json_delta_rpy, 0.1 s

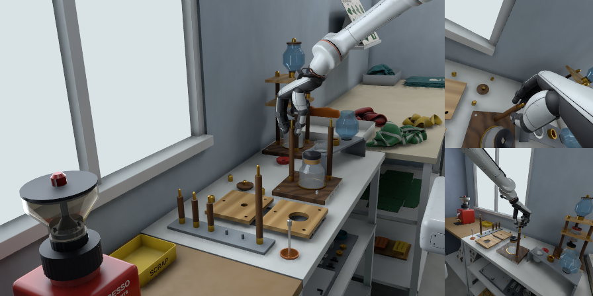R 624 -167 209, 0 -1 -100, 91 -41 0, 22, tips 21 45 176, 34 88 178, 8 88 178, -14 57 94, -30 55 84. Base. Camera 121 1099 593, 50 -81 -31, -86 -51 -5

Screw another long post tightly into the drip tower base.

{"arm": {"position": {"x": -0.3, "y": 0.0, "z": -0.3}, "rotation": {"roll": 0.1, "pitch": -0.1, "yaw": 3.2}}}
